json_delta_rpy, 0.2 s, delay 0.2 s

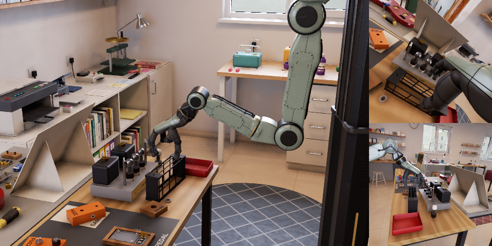R 547 -86 146, 0 0 -100, 93 -38 0, 72, tips 19 11 149, 31 101 150, 9 102 150, -13 49 80. Base. Camera 382 1571 839, 5 -94 -32, -100 -6 0

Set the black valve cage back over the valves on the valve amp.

{"arm": {"position": {"x": -0.5, "y": 0.8, "z": -8.7}, "grip": 0.57, "thumb": {"thumb_x": 0.5, "thumb_y": 5.3, "thumb_z": -0.5}, "index": {"index_x": 0.0, "index_y": -2.2, "index_z": 0.0}, "middle": {"middle_x": 0.0, "middle_y": -1.7, "middle_z": -0.5}, "ring": {"ring_x": 0.0, "ring_y": 0.0, "ring_z": -1.0}}}
